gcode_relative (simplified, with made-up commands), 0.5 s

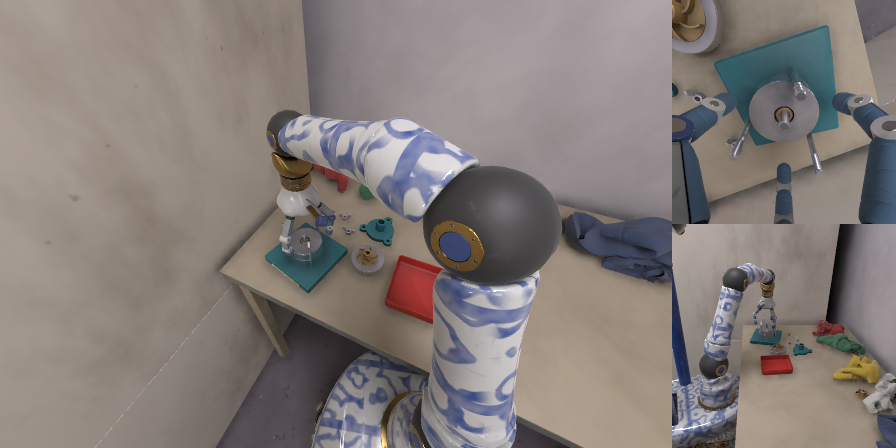R 396 299 103, 1 1 -100, -23 97 0, 106, tips 0 -60 147, 53 31 147, -53 31 147. Base. Camera 19 163 553, 67 10 -73, 15 -99 0

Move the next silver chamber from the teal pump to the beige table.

G91 G1 X-0.4 Y0.3 Z-32.5 A-0.1 B0.1 C0.5 S92.7
M100 (thumb) 0.0 3.8 0.0
M100 (index) -5.5 -2.6 -0.1
M100 (middle) 5.4 -3.4 -0.1
